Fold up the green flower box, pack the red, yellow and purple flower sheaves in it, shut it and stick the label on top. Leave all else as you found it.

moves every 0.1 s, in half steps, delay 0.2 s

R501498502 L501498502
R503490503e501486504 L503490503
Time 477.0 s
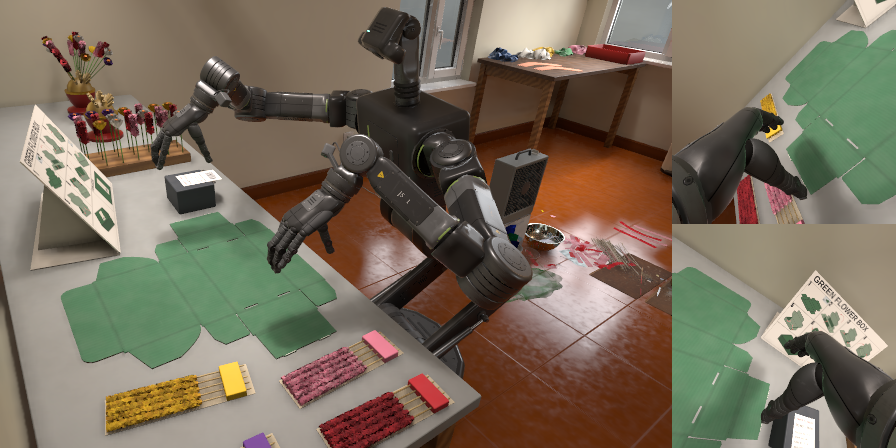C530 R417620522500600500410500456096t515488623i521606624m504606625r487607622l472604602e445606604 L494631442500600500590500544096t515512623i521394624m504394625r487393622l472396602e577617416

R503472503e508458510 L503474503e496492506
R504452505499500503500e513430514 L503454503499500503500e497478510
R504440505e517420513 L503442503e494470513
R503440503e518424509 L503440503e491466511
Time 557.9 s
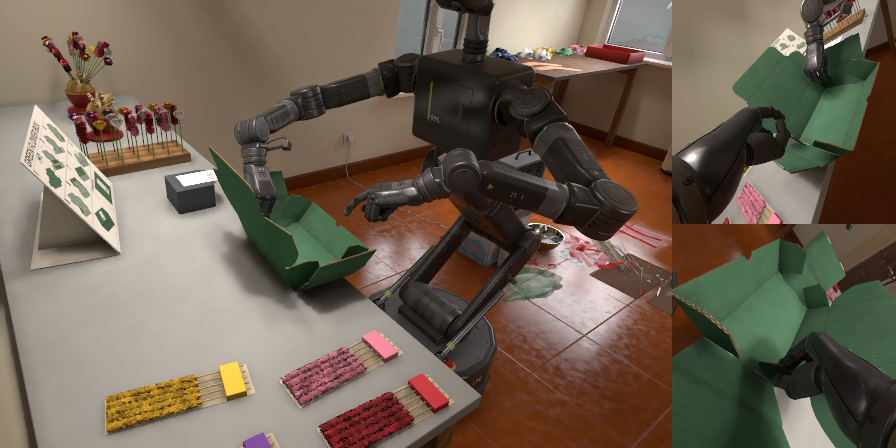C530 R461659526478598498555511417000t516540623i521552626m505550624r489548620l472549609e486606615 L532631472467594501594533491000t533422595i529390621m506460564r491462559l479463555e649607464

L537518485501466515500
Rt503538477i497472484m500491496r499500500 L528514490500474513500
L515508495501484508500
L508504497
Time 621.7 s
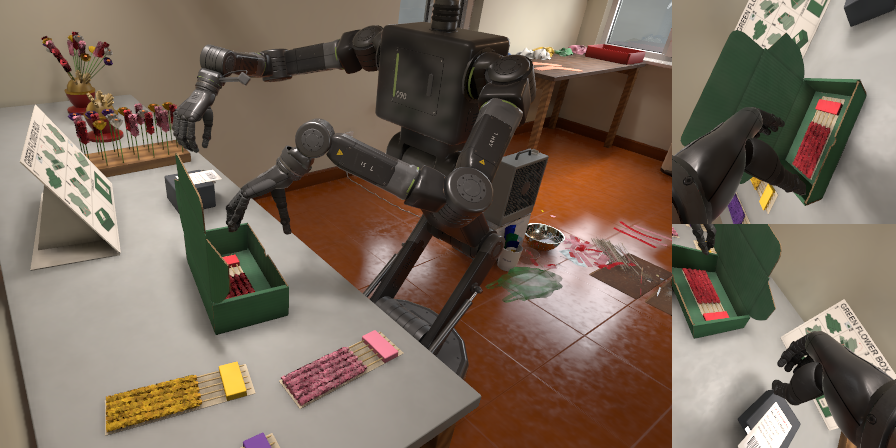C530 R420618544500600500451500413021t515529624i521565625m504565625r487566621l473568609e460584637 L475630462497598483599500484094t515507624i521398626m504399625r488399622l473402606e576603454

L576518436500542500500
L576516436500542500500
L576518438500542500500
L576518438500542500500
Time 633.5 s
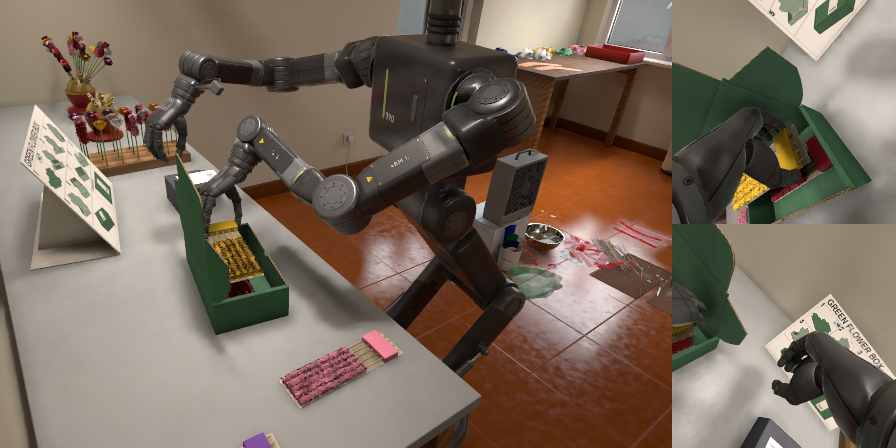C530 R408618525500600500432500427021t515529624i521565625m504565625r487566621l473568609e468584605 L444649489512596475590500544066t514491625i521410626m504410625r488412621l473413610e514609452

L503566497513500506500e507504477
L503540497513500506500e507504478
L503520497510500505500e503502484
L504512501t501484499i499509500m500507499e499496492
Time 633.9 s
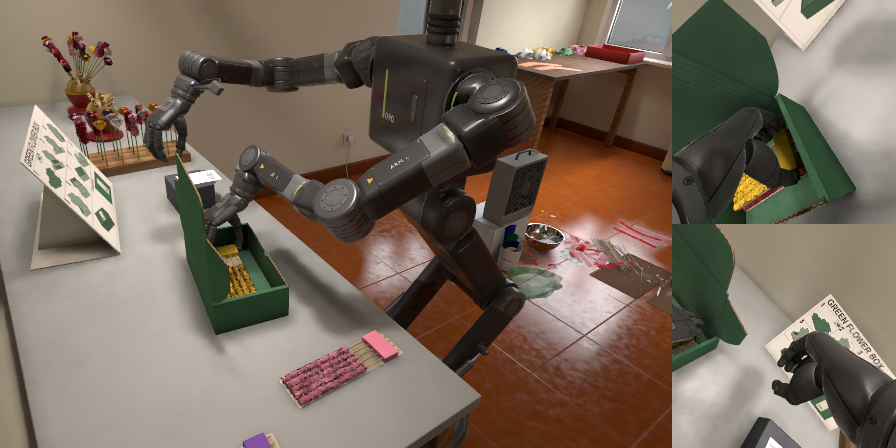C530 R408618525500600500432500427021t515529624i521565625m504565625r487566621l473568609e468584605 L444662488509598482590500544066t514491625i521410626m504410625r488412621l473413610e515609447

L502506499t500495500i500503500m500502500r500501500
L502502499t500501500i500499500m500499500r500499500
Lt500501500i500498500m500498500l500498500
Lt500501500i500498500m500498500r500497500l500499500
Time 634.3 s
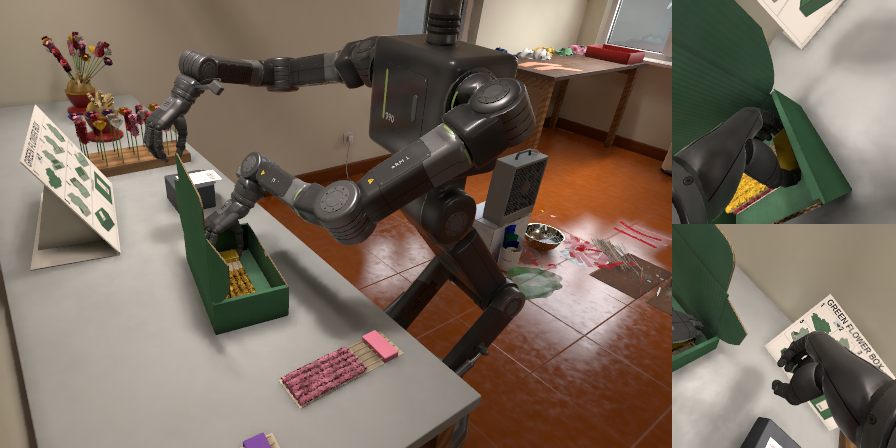C530 R408617525500600500432500427021t515529624i521565625m504565625r487566621l473568609e468584606 L444664488508598484590500544068t514492625i521410626m504409625r488412621l473413610e515609446

Lt500501500i500498500m500498500r500497500l500497499
Lt500507500i500494500m500495500r500493500l500494498
Lt501511500i500493500m500494500r500492500l500491497
Lt501509500i500494500m500496500r500494500
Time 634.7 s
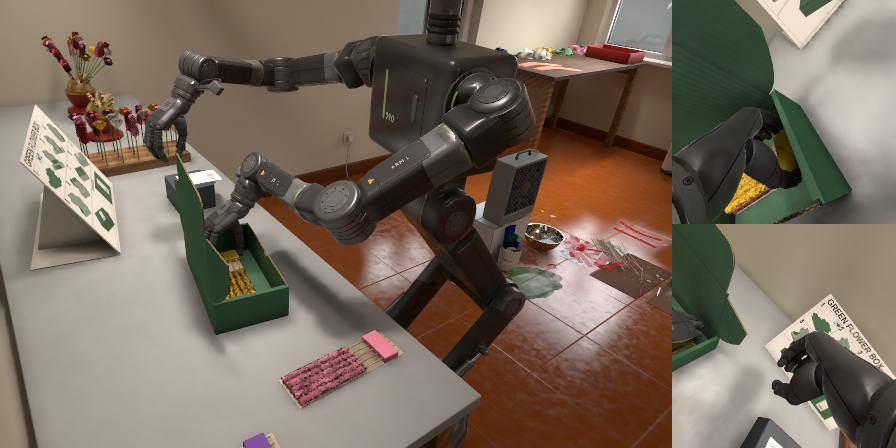C530 R408618525500600500432500427021t515529624i521565625m504565625r487566621l473568609e468584606 L444664488508599485590500544074t514495625i521406626m504406625r487408621l473409609e515609446

Li500499500m500499500
Li500502500
hold
hold
hold
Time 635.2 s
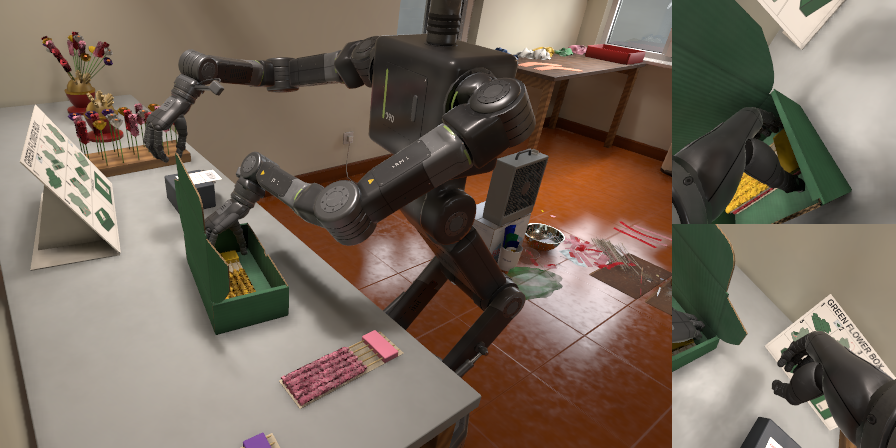C530 R408618525500600500432500427021t515529624i521565625m504565625r487566621l473568609e468584605 L444664488508599485590500544087t515504625i521402626m504402625r487402621l473404607e515609446

L502494499l499498499
L502482499
L502466499e487478492
L502446499e478462484
L501428497t500504500i500496500m500496500r500496500l499494497e475454483
L502410499e470442481
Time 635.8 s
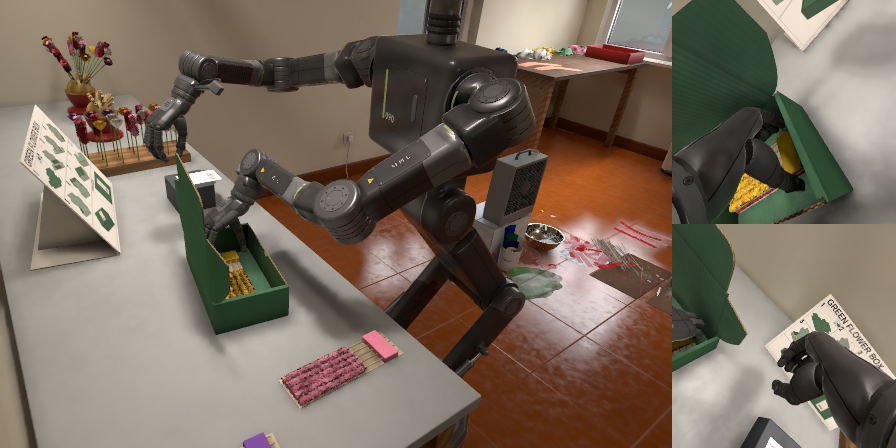C530 R408618525500600500432500427021t515529624i521565625m504565625r487566621l473568609e468584605 L444660489507599485590500544087t515504625i521402626m504402625r487402621l473405607e513605444

L502402499e468430481
L504432499e475448489
L504468499
hold
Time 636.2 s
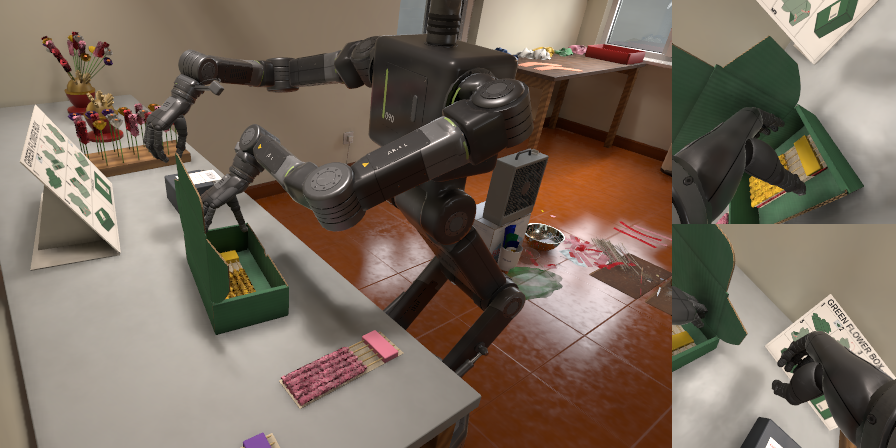C530 R408618525500600500432500427021t515529624i521565625m504565625r487566621l473568609e468584606 L444644489507599485590500544094t515508624i521399626m504399625r487398621l472402605e507594440

hold
hold
L516498484500506500500
L533498468500514500500
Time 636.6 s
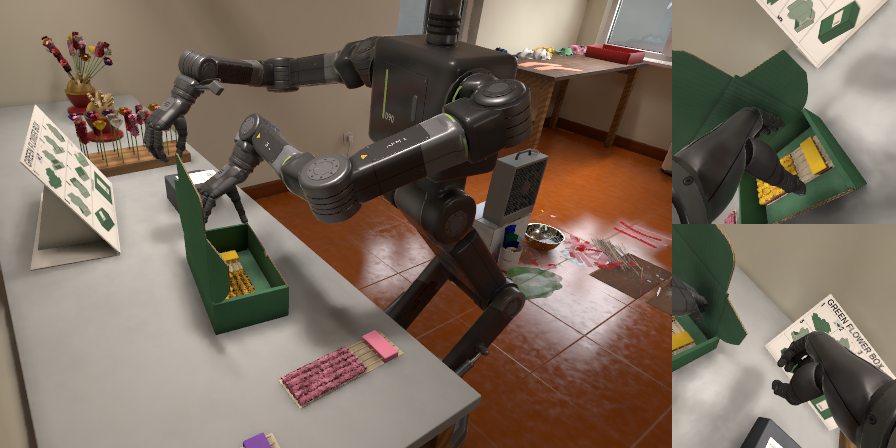C530 R408618525500600500432500427021t515529624i521565625m504565625r487566621l473568609e468584606 L444642488508599485590500544094t515508624i521399626m504398625r487398621l472402605e507594440

L556498441500522500500
L572496427500530500500e549500390
L580496418500534500500e561494382
L580496418500534500500e570488383
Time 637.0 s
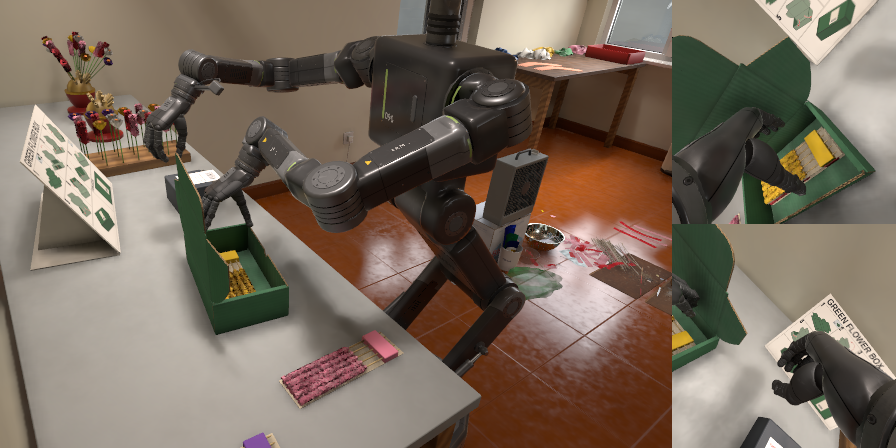C530 R408618525500600500432500427021t515529624i521565625m504565625r487566621l473568609e468584606 L451642481506599484594500535094t515508624i521399626m504398625r487398621l472401605e513595425

L580498418499534498500e580486388
L579496420499534498500e587480396
L582496417499534498500e601474398
L582498417502534499500e613470404
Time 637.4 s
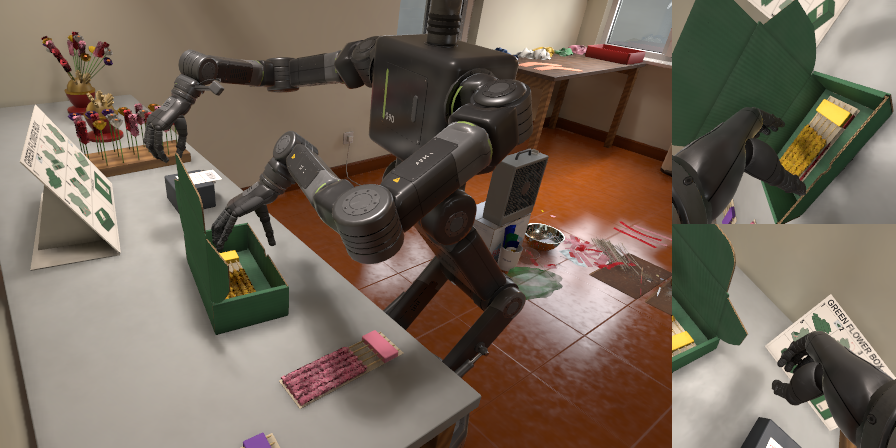C530 R408617525500600500432500427021t515529624i521565625m504565625r487566621l473568609e468584606 L466642465502598483599501512094t515508624i521399626m504398625r487398621l472401605e528592402

L577496417502534499500e621464415
L576498413500534500500e632458423
L565498410499534498500
L555498401499536498500
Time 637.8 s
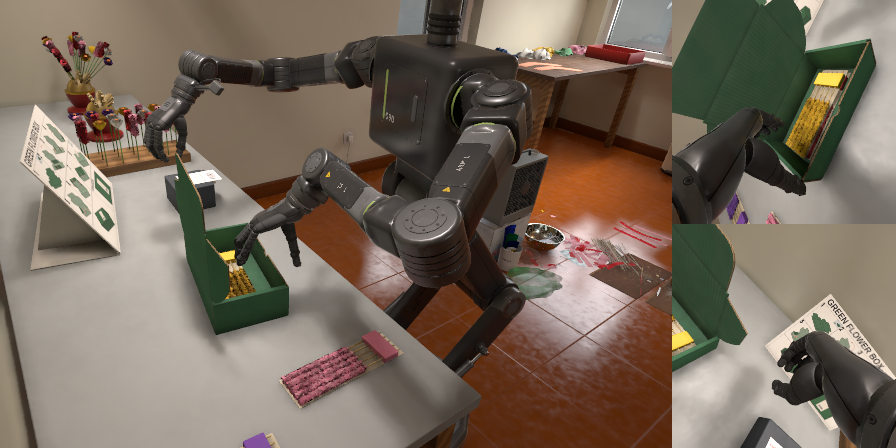C530 R408618525500600500432500427021t515529624i521565625m504565625r487566621l473568609e468584606 L481641449498598483599500488094t515508624i521399626m504398625r487398621l472401605e552586385

L539498396502536499500
L528498389502534499500
L511498389500534500500
L500498388500532500500
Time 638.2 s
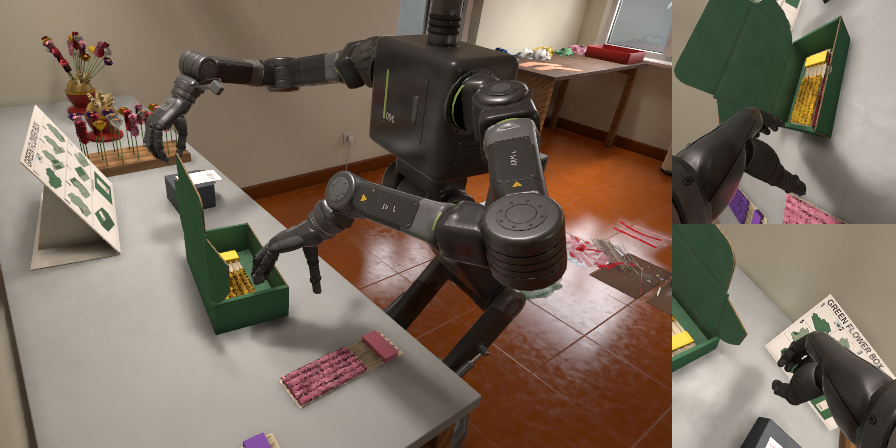C530 R408617525500600500432500427021t515529624i521565625m504565625r487566621l473568609e468584606 L491641430494599484594500465094t515508624i521399626m504398625r487398621l472401605e576575377

L494498388500532500500
L494498388500532500500
L494498388500532500500
L492498389500534500500
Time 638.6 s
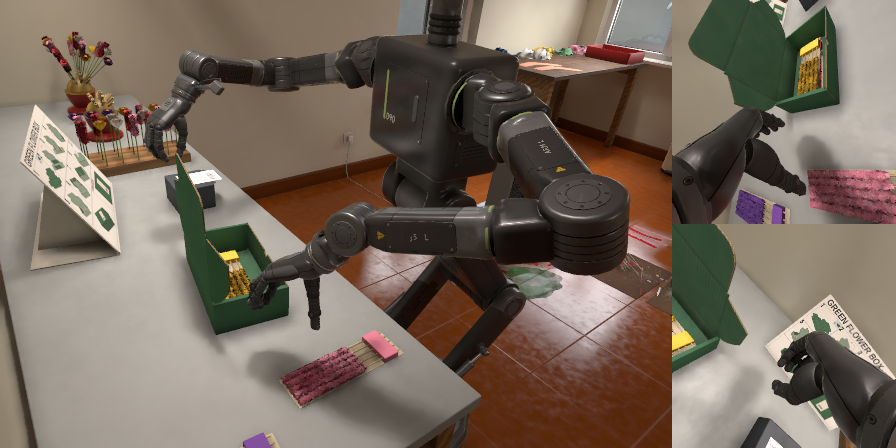C530 R408617525500600500432500427021t515529624i521565625m504565625r487566621l473568609e468584606 L490641407491599485584500446094t515508624i521399626m504398625r487398621l472401605e584569376

L492498389500534500500
L492500391500534500500e468508500
L493500393500532500500
L493506393498532501500
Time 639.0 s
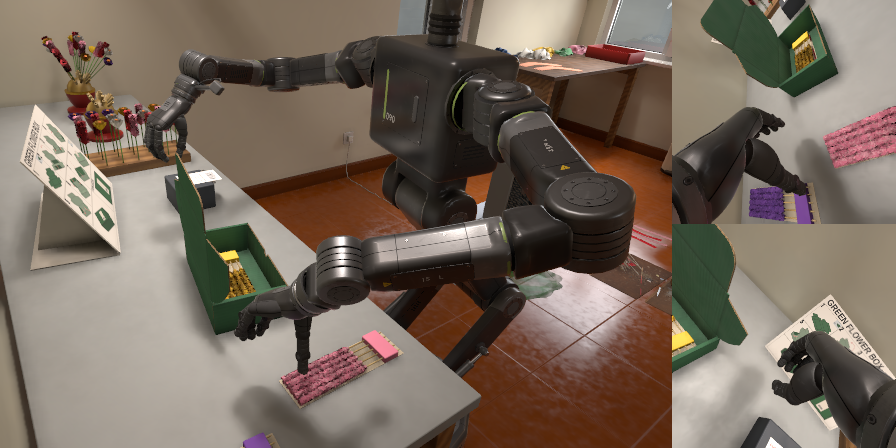C530 R408617525500600500432500427021t515529624i521565625m504565625r487566621l473568609e468584606 L489641386488599488570500429094t515508624i521399626m504398625r487398621l472401605e581571376

L494530409499528503500
L497556429500522500500
L499566460500512500500
L501556483
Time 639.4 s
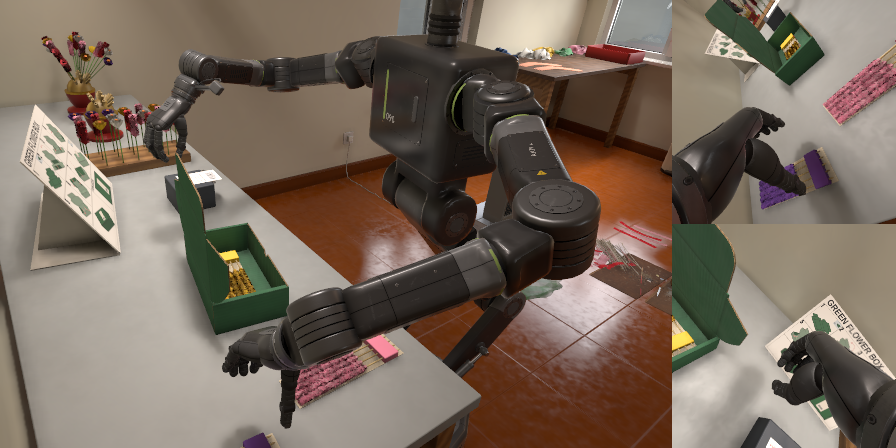C530 R408617525500600500432500427021t515529624i521565625m504565625r487566621l473568609e468584606 L487645366485598491554501416094t515508624i521399626m504398625r487398621l472401605e570576378

L503534497
hold
hold
hold
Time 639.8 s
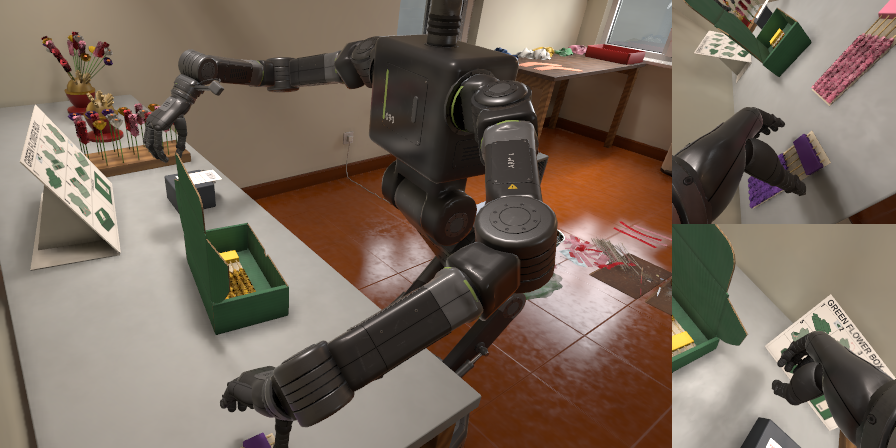C530 R408617524500600500432500427021t515529624i521565625m504565625r487566621l473568609e468584606 L487655363485599492552501414094t515508624i521399626m504398625r487398621l472401605e566581379

L500498500
hold
hold
L503526501498498501500t500499501r500501500l500498499
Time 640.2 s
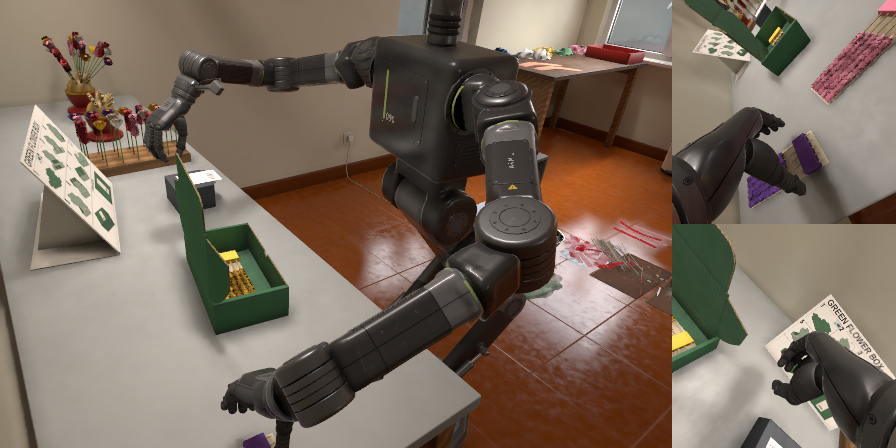C530 R408617525500600500432500427021t515529624i521565625m504565625r487566621l473568609e468584606 L487655363485599492552500414094t515508624i521399626m504398625r487398621l472401605e565581380

L503552503t500494501m500501500r500503500l500499500
L503564503500498500500t500498500m500502500e479528513
L501550502t500497500i500502500m500505500r500504500l500502501
L502536499i500502500
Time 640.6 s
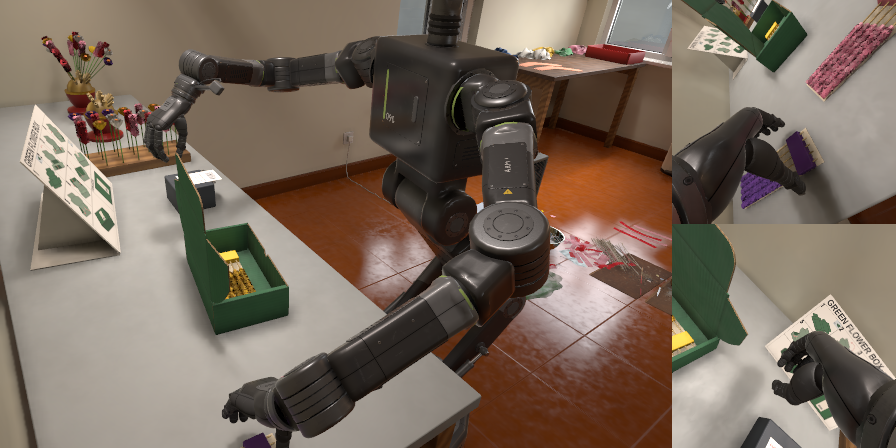C530 R408617525500600500432500427021t515529624i521565625m504565625r487566621l473568609e468584606 L487663363485598491553500415091t515505625i521399626m504399625r487400621l472401605e563585381

L503526501i500501499
L503514501
Lt500499499i500496498m500501500
Lt500499500i500492498
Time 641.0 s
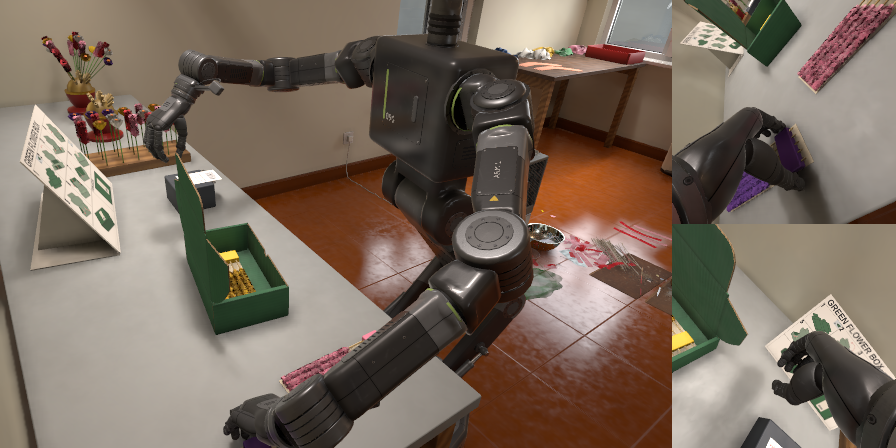C530 R408617525500600500432500427021t515529624i521565625m504565625r487566621l473568609e468584606 L487669363485598491553500415084t515503625i521405627m504403625r487403621l473403606e561588383

Lt500493501i500496499m500503500r500503500l500502501
Lt500486501i500501500m500505500
Lt501479501i500509502m500506500
Lt501479500i500510502m500506500r500502500l500502501
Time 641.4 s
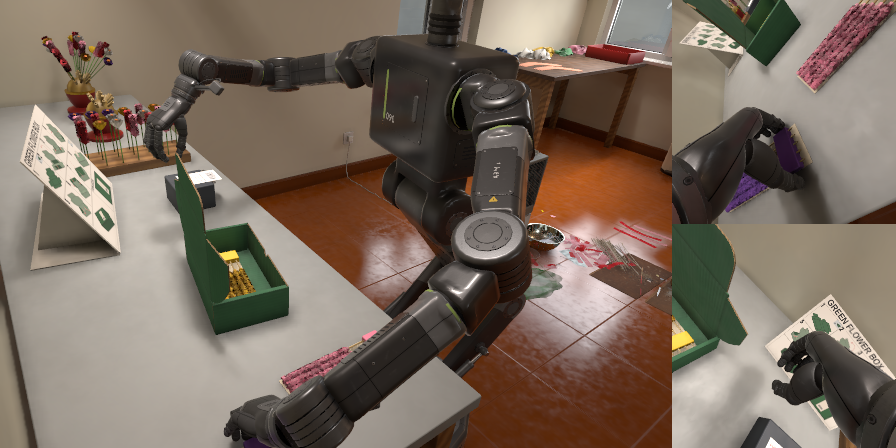C530 R408617525500600500432500427021t515529624i521565625m504565625r487566621l473568609e468584606 L487669363485598491553500415080t515499625i520401626m504406625r488405621l473404607e561588383

Lt501483499i500509501m500506500r500504500l500503501
Lt501487499i500507500m500508499
Lt501487499i500508500m500509499l500502501
Lt500486498i500508500m500510499r500504501l500502501
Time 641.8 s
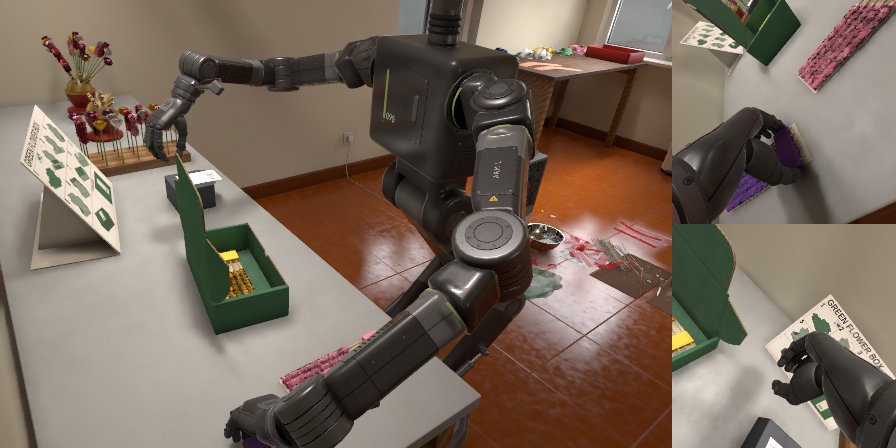C530 R408617525500600500432500427021t515529624i521565625m504565625r487566621l473568609e468584606 L487669363485598491553500415067t515489626i520407627m504408625r488408621l473408608e561588383

hold
Lt500484498i500508500m500510499l500502501
Lt500483498i500509500m500512499l500503501
hold
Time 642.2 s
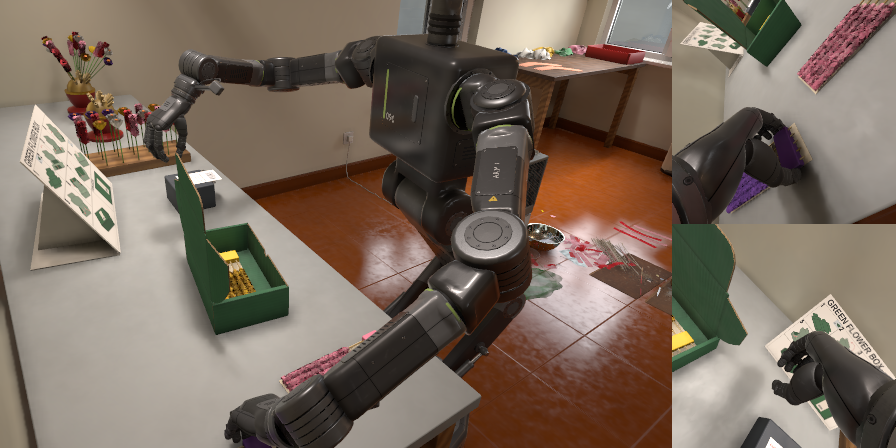C530 R408617525500600500432500427021t515529624i521565625m504565625r487566621l473568609e468584606 L487669363485598491553501415066t515490625i520409626m504409625r487409622l473411609e561588383

L502494499
L504480499t500481498i501509500l500502500
L504448499497498503500
L503416501494498508500
L503396503492500513500
L503396503492500513500e557446481
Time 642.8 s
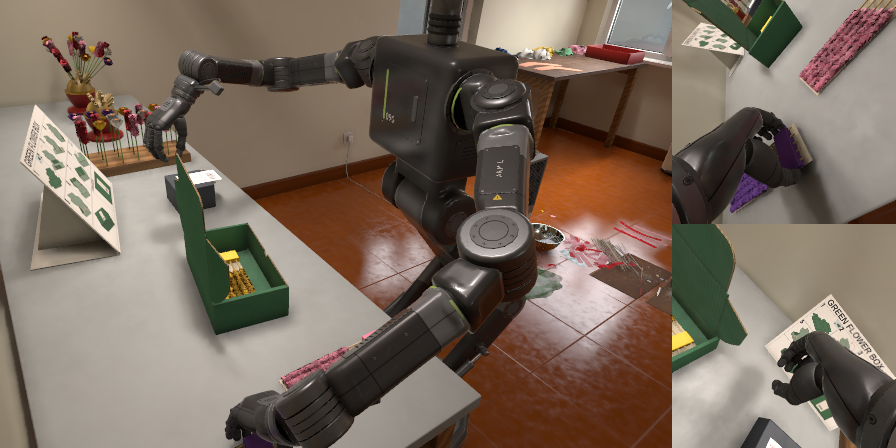C530 R408618524500600500432500427021t515529624i521565625m504565625r487566621l473568609e468584606 L487663363484598490553500415066t515490625i521410626m504410625r487410622l473414610e567583380

L503414501495500510500e538456487
L503438501496500506500t499481497m501511499
L501466502
hold
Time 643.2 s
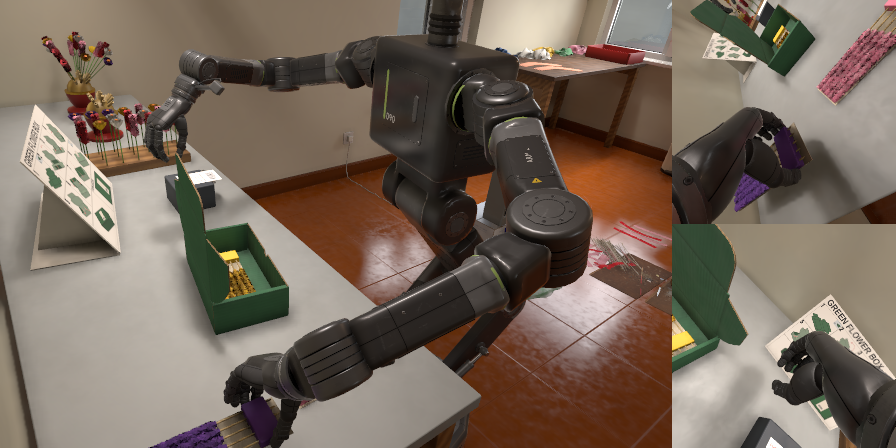C530 R408617525500600500432500427021t515529624i521565625m504565625r487566621l473568609e468584606 L487645363476596485553500415066t515490625i521410626m504410625r487410622l473413609e575574377

hold
L501498502501500502500
hold
hold
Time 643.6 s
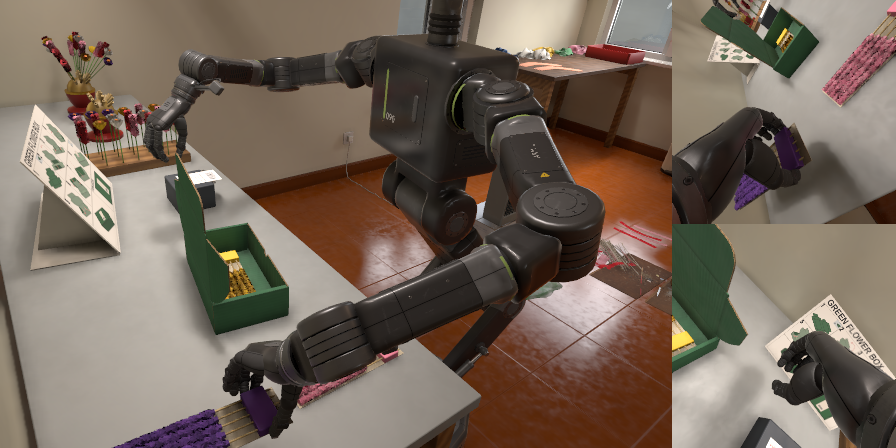C530 R408617524500600500432500427021t515529624i521565625m504565625r487566621l473568609e468584606 L487642363476596484553500415066t515491624i521410626m505410625r487410622l473413609e576574377

L503498522500494500500
L505498547500484500500
L506498580500474500500
L506496599500466500500
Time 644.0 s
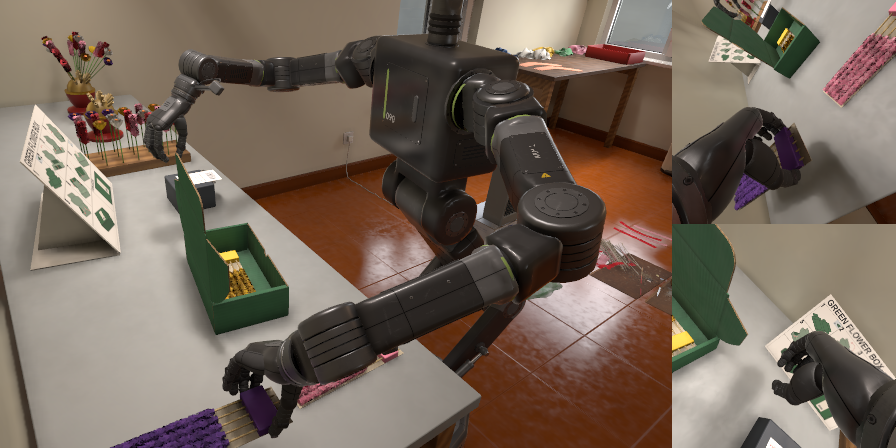C530 R408617524500600500432500427021t515529624i521565625m504565625r487566621l473568609e468584606 L487642365476596484555500417066t515491624i521410626m505410625r487410622l473413609e579573377

L506496610500464500500
L504496606500464500500
L506498604501466502500
L506498599501468502500
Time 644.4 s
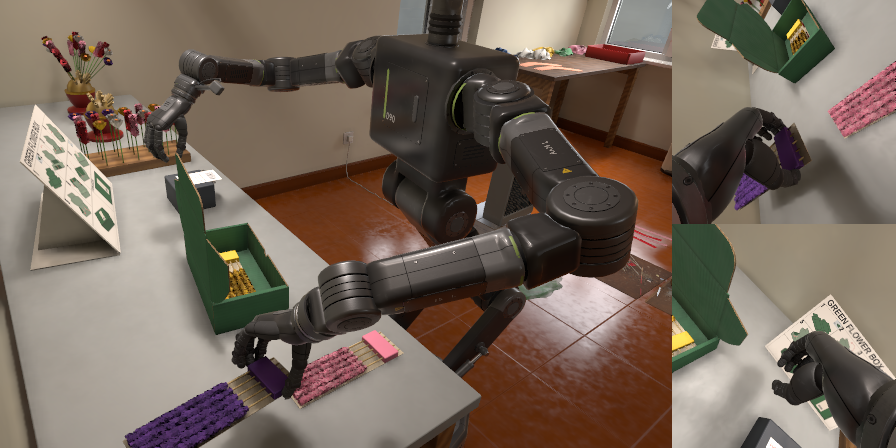C530 R408617525500600500432500427021t515529624i521565625m504565625r487566621l473568609e468584606 L488642383480596478572499431066t515491624i521410626m505410625r487410622l473413609e586570377

L504498600503468501500
L503498602502466499500
L501498608500464500500
L494498608498462501500
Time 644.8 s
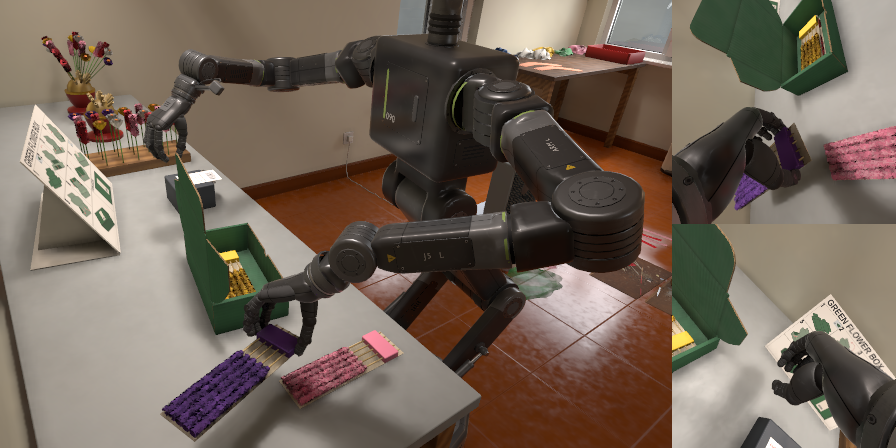C530 R408617525500600500432500427021t515529624i521565625m504565625r487566621l473568609e468584606 L490642403485596475585500448066t515491624i521410626m505410625r487410622l473413609e585571377

L485496611501460502500t499481498i499507500r501501499
L476496610501460502500e388556523
L469496608501462502500e372554535
L460498606500464500500e357554553
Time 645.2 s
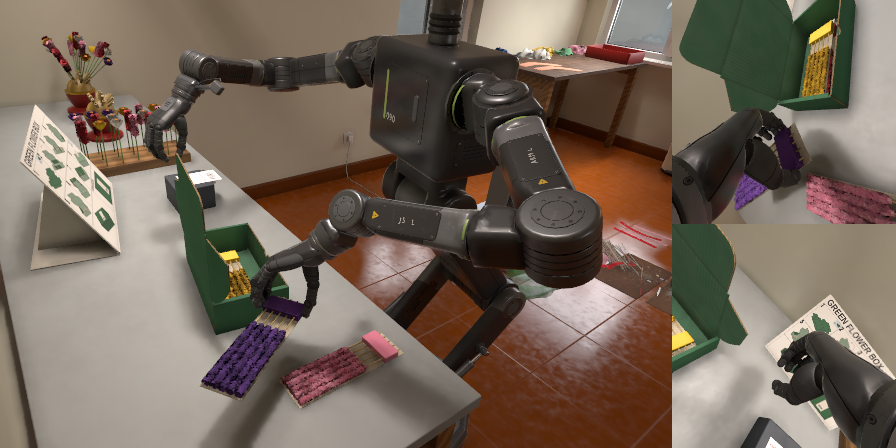C530 R408617525500600500432500427021t515529624i521565625m504565625r487566621l473568609e468584606 L488642424492596472596500471066t514491624i521410626m505410625r488410621l473413609e570581379

L453498605500464500500t500481498r500502500e356554568
L450498601500466500500e362548585
L452498601500466500500e372544596
L450498601498466501500e382538608
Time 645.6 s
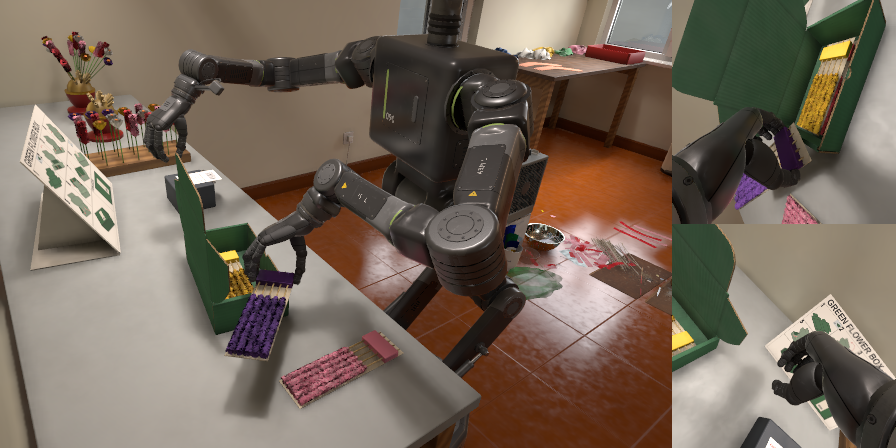C530 R408618525500600500432500427021t515529624i521565625m504565625r487566621l473568609e468584606 L480642445499596472600500496066t514491624i521410626m505410625r488411621l473413609e543591391

L451498599498466501500e396534616
L449496600500466500500e408526622
L449498598500466500500e420520626
L446498595500468500500t501480498r500502500e429510628
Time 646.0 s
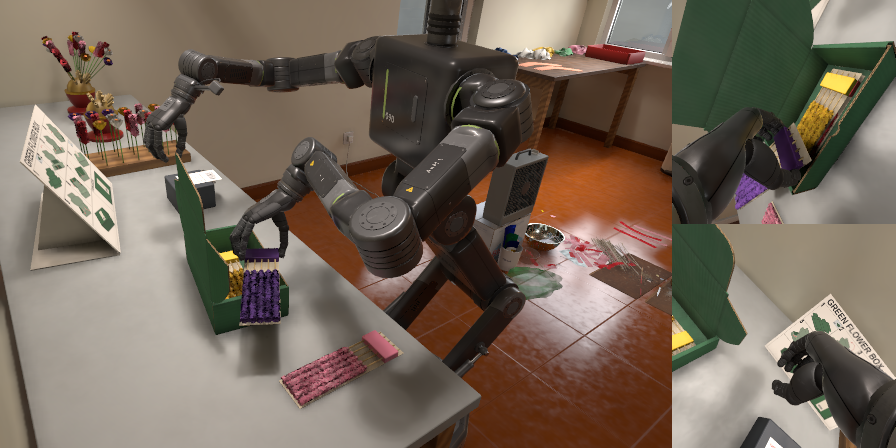C530 R408617525500600500432500427021t515529624i521565625m504565625r487566621l473568609e468584606 L470642465505596472598500519066t514491624i521410626m505410625r488411621l473413609e522598413

L437498589498472501500e436492623
L425498570500478500500e446480609
L414496552501484502500e458474594
L424498526501492502500
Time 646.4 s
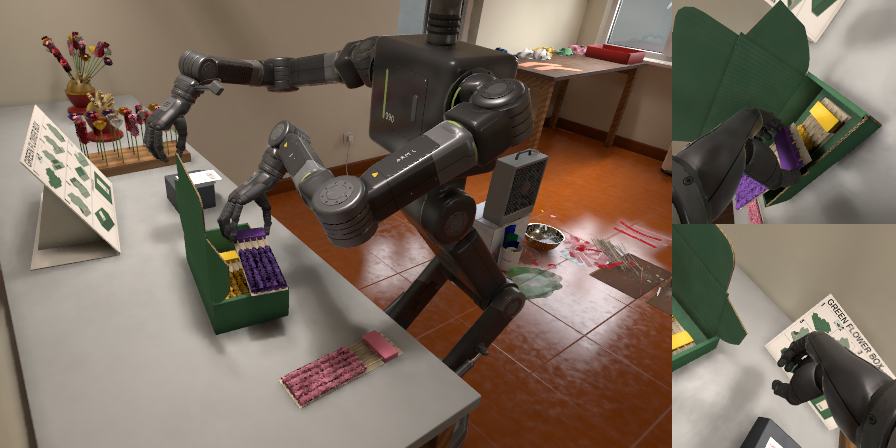C530 R408618525500600500432500427021t515529624i521565625m504565625r487566621l473568609e468584606 L459642483512595473592499539066t515490624i521410626m505410625r488412621l473413609e510597437

L442496509
L470496498
hold
hold
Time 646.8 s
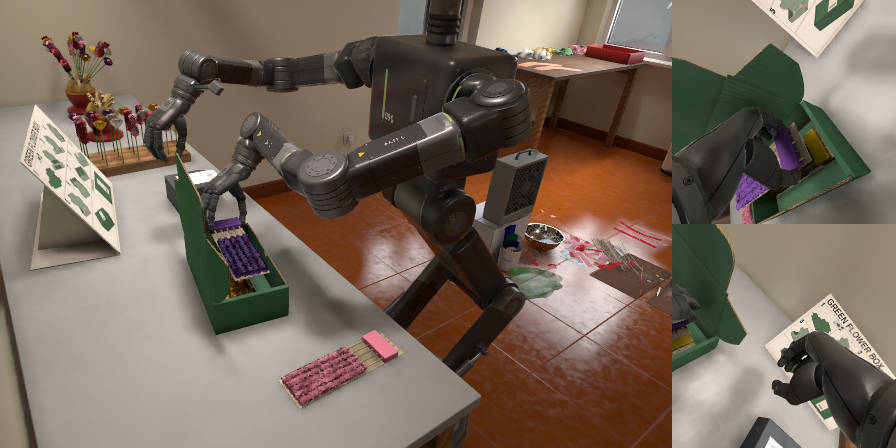C530 R408618525500600500432500427021t515529624i521565625m504565625r487566621l473568609e468584605 L445642489514595474590499545066t515490624i521410626m505410625r488412621l473413609e506594446

hold
L502526499503500503500
L502554499506502504500
L504574499508502504500
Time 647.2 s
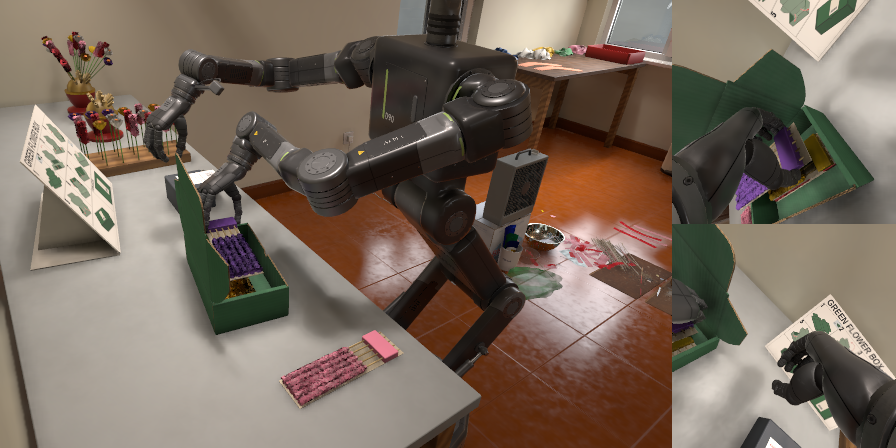C530 R408617525500600500432500427021t515529624i521565625m504565625r487566621l473568609e468584606 L445642489513596474590500544066t515490624i521410626m505410625r488412621l473413609e506595446

L503568497510500505500
L503554497513500506500
L503536497513500508500e514518485
L504520499
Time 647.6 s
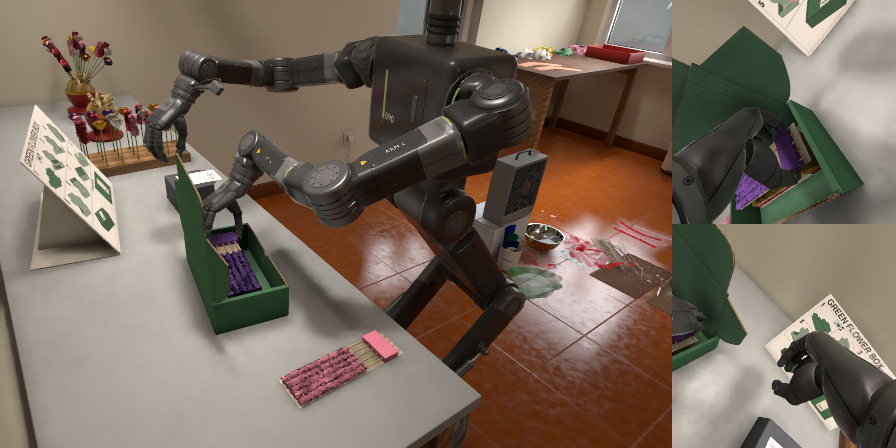C530 R408618525500600500432500427021t515529624i521565625m504565625r487566621l473568609e468584606 L444656489510597480590500544066t515490624i521410626m505410625r488412621l473413609e510602445

L503514497t500485499i500506500m500508499
Lt500495500i500502500m500503500r500501500
Lt500501500i500499500m500499500r500499500
Lt500501500i500498500m500498500l500498500
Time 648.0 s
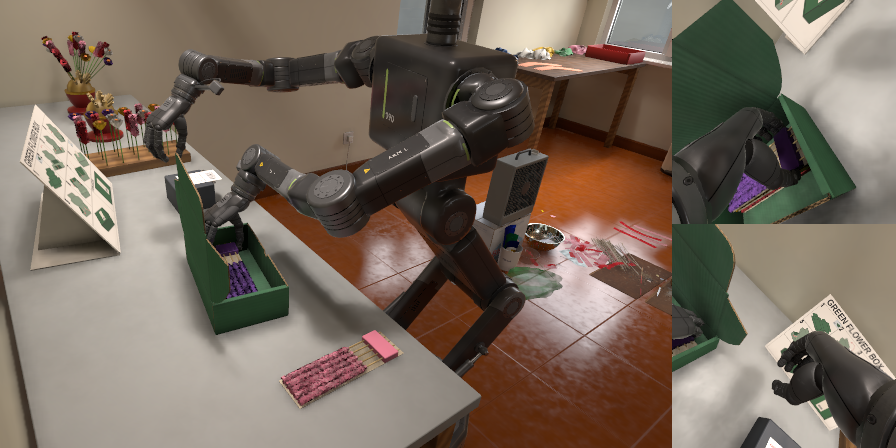C530 R408617525500600500432500427021t515529624i521565625m504565625r487566621l473568609e468584606 L445661488508598484590500544066t515491624i521410626m504410625r488412621l473413609e511603443

Lt500501500i500498500m500498500r500497500l501500500
Lt500501500i500498500m500498500r500497500l500497499
Lt500506500i500494500m500495500r500494500l500493498
Lt500511500i500494501m500493500r500493501l499492497
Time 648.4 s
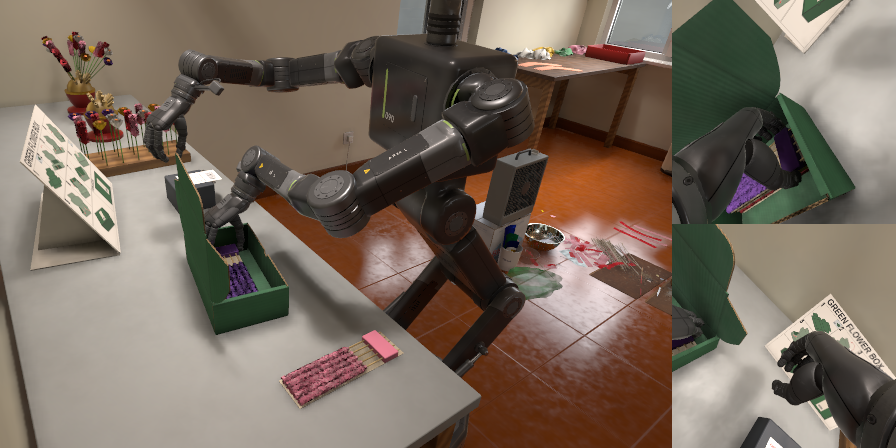C530 R408618525500600500432500427021t515529624i521565625m504565625r487566621l473568609e468584606 L444661488507598484590500544071t515494624i521407626m504407625r488410621l473413609e511603443

Li500494500m500495500l500494498
Lt500505500i500499500m500499500l499496498
Li500501499
Li500503499
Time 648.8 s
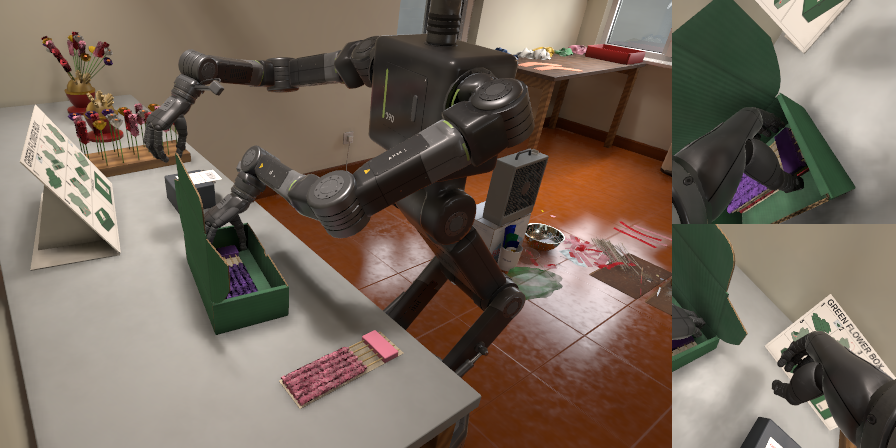C530 R408618525500600500432500427021t515529624i521565625m504565625r487566621l473568609e468584606 L444661489507598484590500544088t515504624i521400626m504401625r488402622l473404606e511603443

hold
hold
L502494499
L502482499i500499500
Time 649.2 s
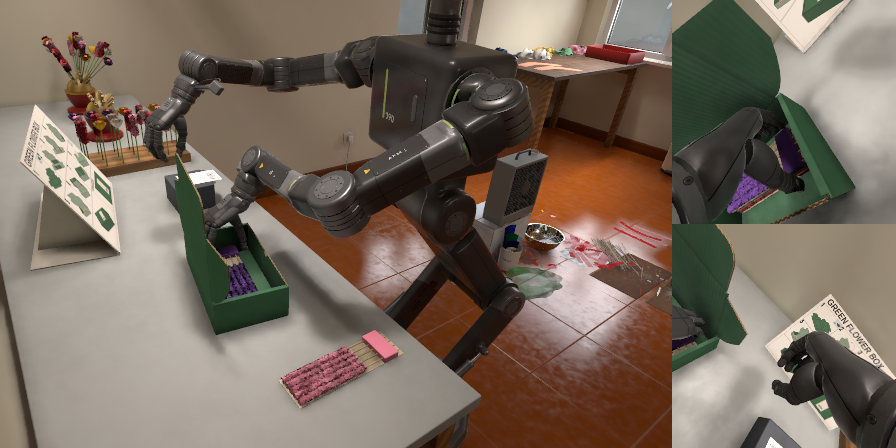C530 R408618525500600500432500427021t515529624i521565625m504565625r487566621l473568609e468584606 L444661488507598484590500544086t514504624i521403625m504402625r488402622l473406607e511603443

L502466499
L502448499
L502432499t501497500i500505500m500503500r500503500l500504502
L502422499t501492500i500510500m500508500r500508500l500510502e482460489
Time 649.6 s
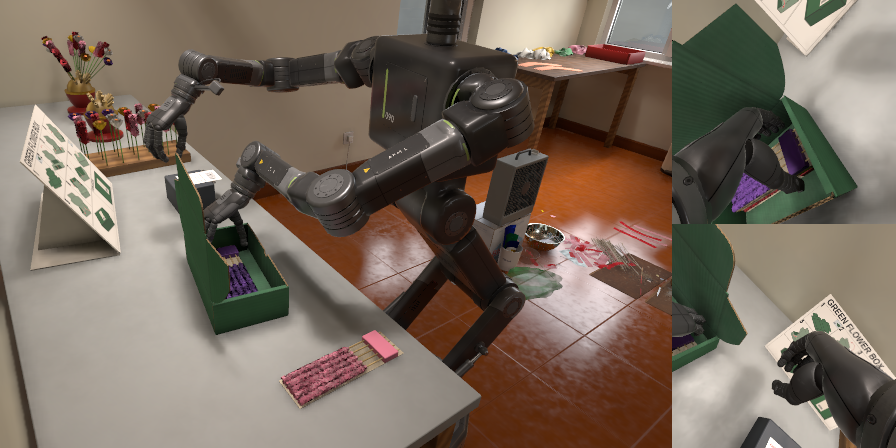C530 R408618525500600500432500427021t515529624i521565625m504565625r487566621l473568609e468584606 L444655489507598484590500544087t514504624i521402625m504402625r488402622l473406607e511602442

L502428499t500488500i500513500m500512500r500512500l500512502e477446487
L502450499t500489500i500513500m500512500r500512500l500511500e480456492
Lt500489500i500513500m500512500r500512500l499511500e491478499
L504496499t500489500i500512500m500512500r500512500l499511500
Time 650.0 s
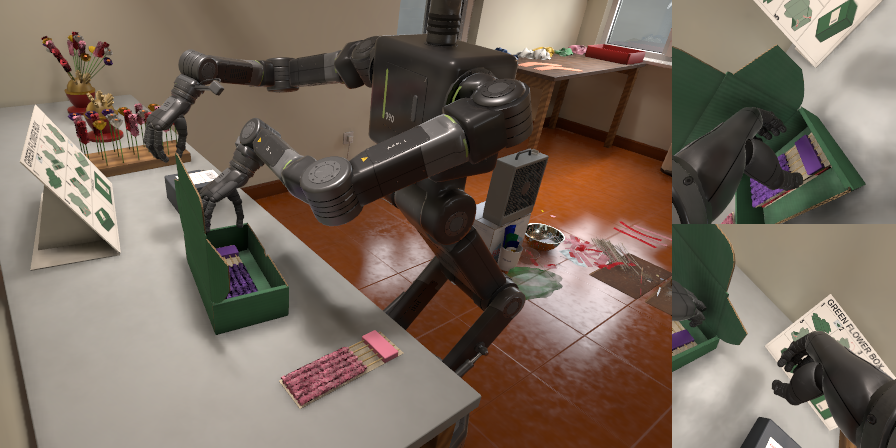C530 R408618525500600500432500427021t515529624i521565625m504565625r487566621l473568609e468584606 L444642489507598484590501543063t515493625i521416625m504414625r488414622l473418609e507593440

Lt500490500i500512500m500512500r500512500l500510500
Lt500490500i500511500m500512500r500512500l500505500
Lt500490500i500504500m500507500r500505500l500503500
Lt500491500i500504500m500505500r500505500
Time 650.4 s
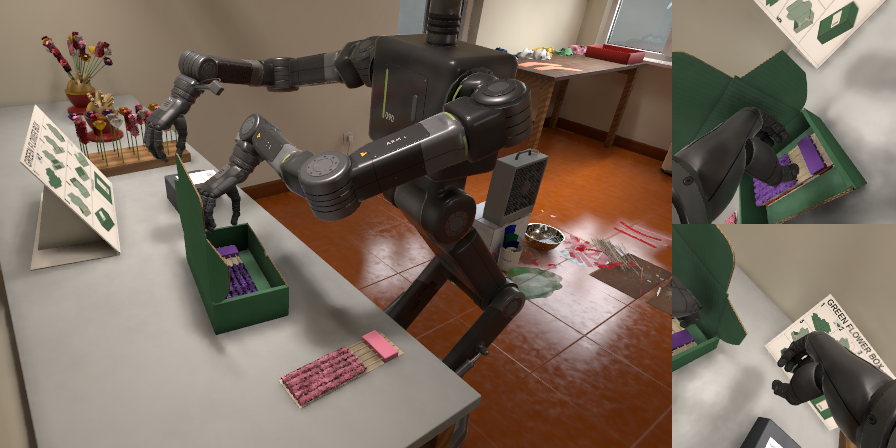C530 R408618525500600500432500427021t515529624i521565625m504565625r487566621l473568609e468584606 L444642489507598484590500544036t515481625i521431625m504428625r488428622l473431609e507593440

Lt500496500m500503500r500503500
Li500501500m500501500
Lt500493498i500504499m500503499 B495498500
Lt500498500i501500500m500501500 B483493499
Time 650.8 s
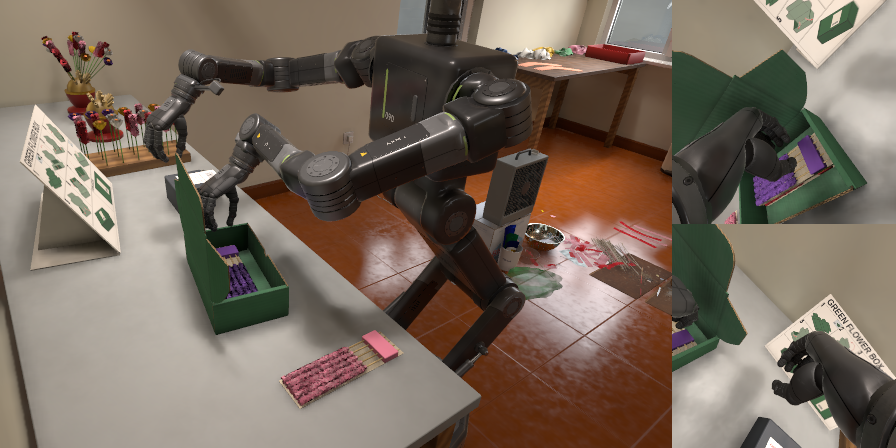C530 R408618525500600500432500427021t515529624i521565625m504565625r487566621l473568609e468584606 L444642489507598484590500544024t515473625i521435625m505434625r488433622l472432609e507593440

Lt501493498i500503499m500502499 B469486498
Lt500502501i500498501m499500501 B459481498
B457480498
L503496501500500500500 B463484498
